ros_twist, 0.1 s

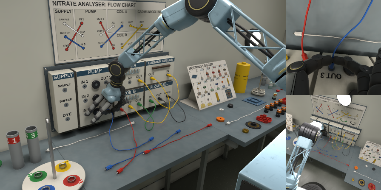R 925 52 112, 31 -1 -95, 4 100 0, 0, tips 0 -14 158, 30 119 162, 0 8 160, -30 115 165. Base. Camera 13 701 652, 67 -65 -37, -68 -73 3

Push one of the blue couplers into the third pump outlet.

twist: {linear: {x: 0.024, y: 0.000, z: 0.004}, angular: {x: 0.00, y: 0.00, z: 0.00}}
gripper: {position: 0.001}
thumb: {thumb_x: 0.000, thumb_y: 0.016, thumb_z: -0.009}
index: {index_x: 0.000, index_y: 0.000, index_z: 0.000}
middle: {middle_x: 0.000, middle_y: 0.000, middle_z: 0.000}
ring: {ring_x: 0.000, ring_y: 0.000, ring_z: 0.000}
cmd_vel: {linear: {x: 0.000, y: 0.000}, angular: {z: 0.00}}
